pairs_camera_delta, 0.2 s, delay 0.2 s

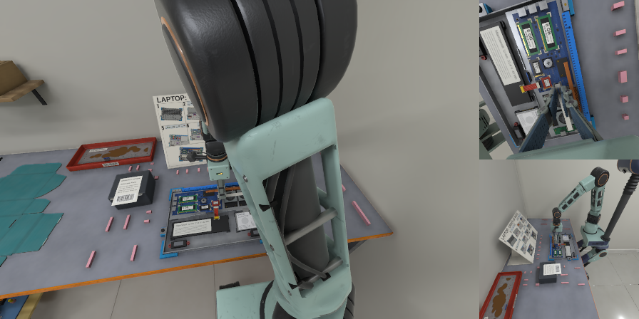R -64 118 655, 0 72 69, -15 -68 72, 11. Base. Camera 1384, 0 -72 -69

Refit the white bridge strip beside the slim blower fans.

position x=+5 y=-30 z=-37 rotation rx=+0.1 ry=+0.2 rz=+0.2 grip=+40 | base forward=+0 left=+0 turn_left=+0.0
